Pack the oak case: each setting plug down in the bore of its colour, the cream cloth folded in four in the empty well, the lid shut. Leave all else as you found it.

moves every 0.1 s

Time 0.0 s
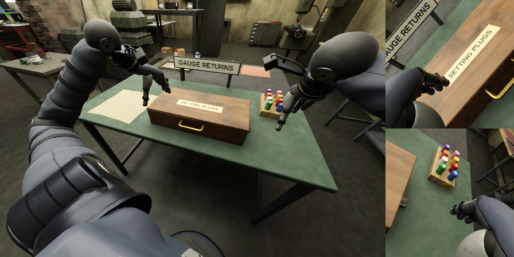C544 R572568329500600500558500581096t515488623i521606624m504606625r487607622l472604602e611545253 L466566358500600500442500419096t515512623i521394624m504394625r487393622l472396602e395570317 E536544

hold
R500498500 L500498500
R500494500e500494500 L500494500e500494500
R500488500e500488500 L500488500e500489500
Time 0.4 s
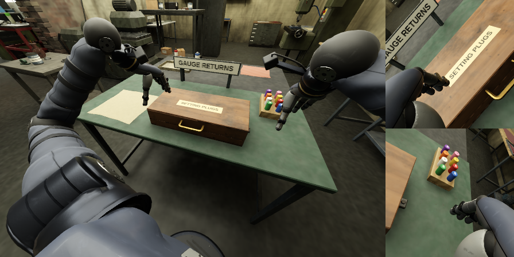C544 R572568329500600500558500581096t515488623i521606624m504606625r487607622l472604602e611546253 L466566358500600500442500419096t515512623i521394624m504394625r487393622l472396602e395571317 E536544

R500483499e500483500 L500483499e500484500
R500479499e500480500 L500479499e499479500
R500476500e499478500 L500475500e499474500
R500478500e499479500 L500477500e499477500
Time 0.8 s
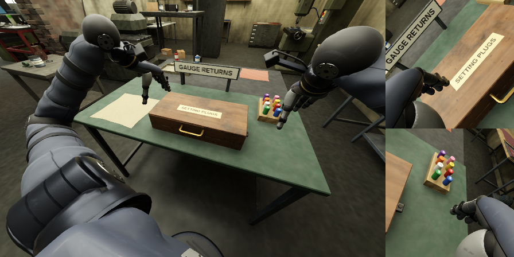C544 R572566329500600500558500581096t515488623i521606624m504606625r487607622l472604602e611545253 L466564358500600500442500419096t515512623i521394624m504394625r487393622l472396602e395569317 E536544

R500482500e500482500 L500482500e500482500
R500482500e500482500 L500482500e500483500
R500481500e500482500 L500482500e500483500
R500482499e500483500 L500483499e500483500
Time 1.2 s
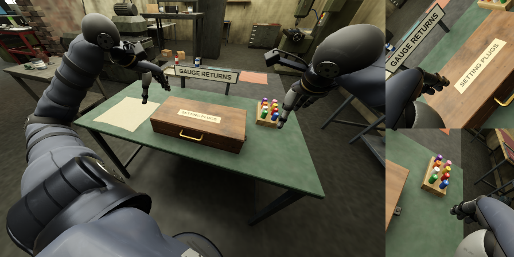C544 R572566329500600500558500581096t515488623i521606624m504606625r487607622l472604602e611545253 L466564358500600500442500419096t515512623i521394624m504394625r487393622l472396602e395569317 E536544

R500484499e500484500 L500484499e500484500
R500484500e500484500 L500484500e500484500
R500485500e500484500 L500484500e500485500
R500484500e500484500 L501484500e500484500
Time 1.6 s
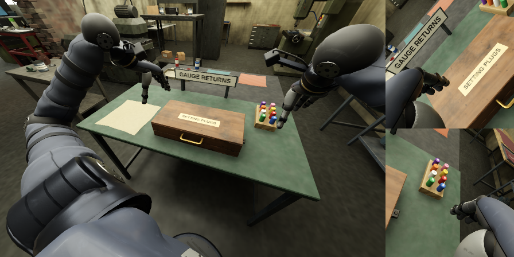C544 R572566329500600500558500581096t515488623i521606624m504606625r487607622l472604602e611544253 L466564358500600500442500419096t515512623i521394624m504394625r487393622l472396602e395568317 E536544

R500483500e500483500 L501483500e500483500
R500483500e500483500 L500483500e500483500
R500483500e500484500 L500483499e500484500
R500484500e500484500 L500484499e500485500
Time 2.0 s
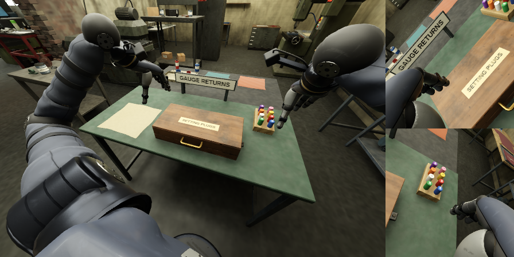C544 R572566329500600500558500581096t515488623i521606624m504606625r487607622l472604602e610545253 L467564358500600500442500419096t515512623i521394624m504394625r487393622l472396602e395569317 E536544

R500485500e501484500 L500485500e500485500
R500482499e500482500 L500482500e500482500
R500482499e500482500 L500482500e500482500
R500482499e500483500 L500482500e500483500
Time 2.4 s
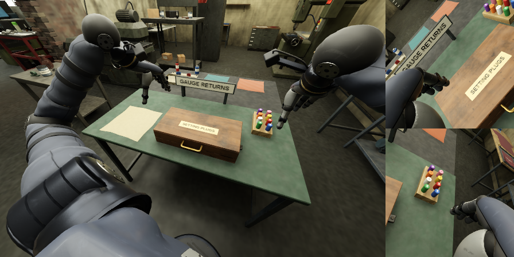C544 R572566329500600500558500581096t515488623i521606624m504606625r487607622l472604602e611545253 L466565358500600500442500419096t515512623i521394624m504394625r487393622l472396602e395569317 E536544

R500483500e500483500 L500483500e500484500
R500486500e501485500 L500486500e501487500
R500492500e501489500 L500492499e501493499
R501497500 L500497499e500498499
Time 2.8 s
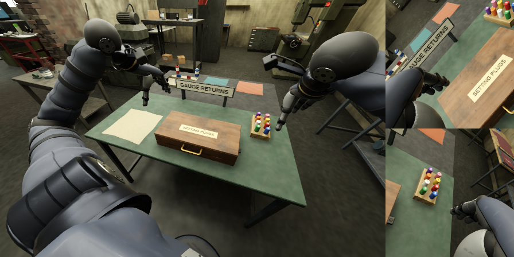C544 R572568329500600500558500581096t515488623i521606624m504606625r487607622l472604602e611546253 L466567358500600500442500419096t515512623i521394624m504394625r487393622l472396602e395571317 E536544

hold
hold
hold
L500499500
B500500498
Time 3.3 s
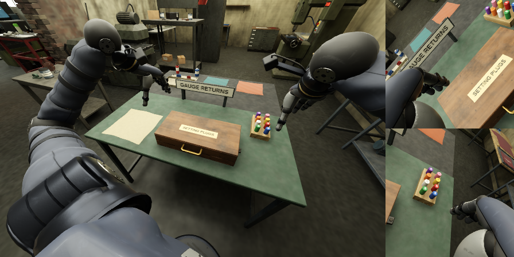C544 R573568329500600500558500581096t515488623i521606624m504606625r487607622l472604602e611545253 L466566358500600500442500419096t515512623i521394624m504394625r487393622l472396602e395570317 E536544

B500500490
B500500476
L502499500 B500500461
R503500499 B500500448
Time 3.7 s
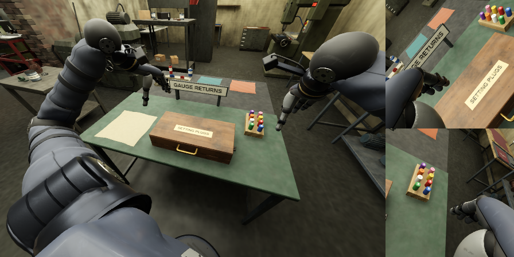C544 R573568329500600500558500581096t515488623i521606624m504606625r487607622l472604602e612545253 L467566358500600500442500419096t515512623i521394624m504394625r487393622l472396602e396570317 E536544

R503500498 L504499499 B500500439
B500500433
B500500430
R500499499 B500500430
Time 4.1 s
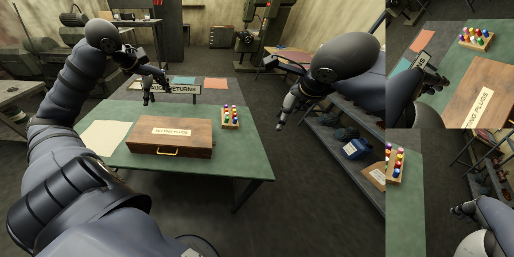C544 R573568329500600500558500581096t515488623i521606624m504606625r487607622l472604602e611545253 L467566358500600500442500419096t515512623i521394624m504394625r487393622l472396602e395569317 E536544

B500500433
B500500440
B500500451
R499500500 B500500463
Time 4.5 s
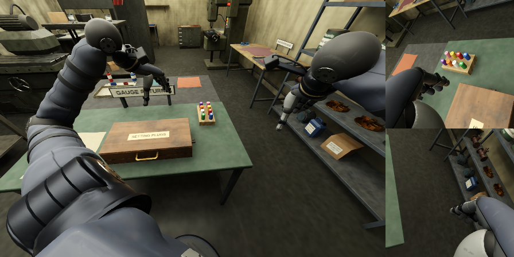C544 R573568329500600500558500581096t515488623i521606624m504606625r487607622l472604602e611545253 L467566358500600500442500419096t515512623i521394624m504394625r487393622l472396602e395569317 E536544

L498500500 B500500477
R497500501 L497500500 B501500491
L497500500 B508500500
B521500502
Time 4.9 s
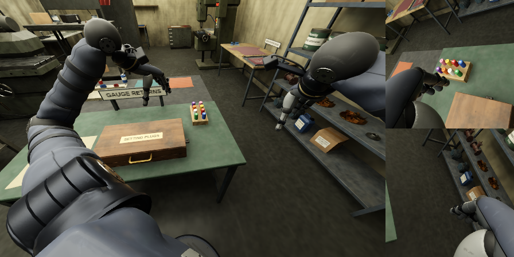C544 R573568329500600500558500581096t515488623i521606624m504606625r487607622l472604602e612545254 L467566358500600500442500419096t515512623i521394624m504394625r487393622l472396602e396570318 E536544

B535500501
R505503506 B546500500
B554500500
B559500500
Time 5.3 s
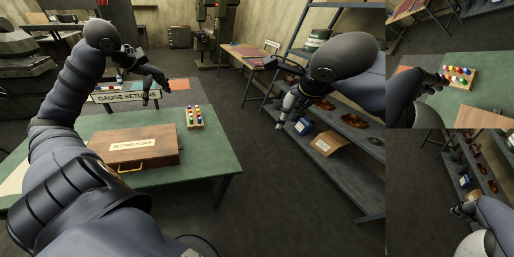C544 R572568329500600500558500581096t515488623i521606624m504606625r487607622l472604602e611545253 L467566358500600500442500419096t515512623i521394624m504394625r487393622l472396602e395570317 E536544

L499500500 B560500500
B557500500
B551500500
B543500500
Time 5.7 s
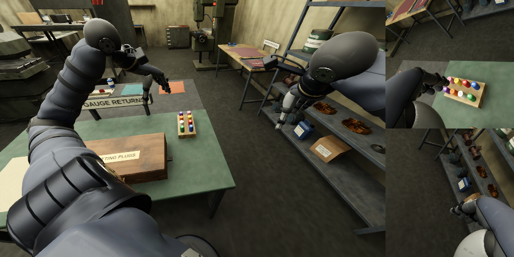C544 R572568329500600500558500581096t515488623i521606624m504606625r487607622l472604602e611545252 L466566358500600500442500419096t515512623i521394624m504394625r487393622l472396602e395570317 E536544

B531500500
B517500500
B506500501
B500500506
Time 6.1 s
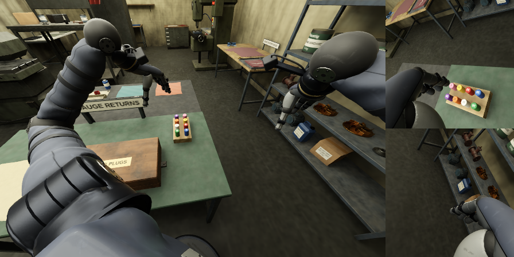C544 R572568329500600499558501581096t515488623i521606624m504606625r487607622l472604602e610545252 L466567358500600500442499419096t515512623i521394624m504394625r487393622l472396602e394570316 E536544

B499500515
B499500523
B500500531
R500501503 L500501502 B500500538
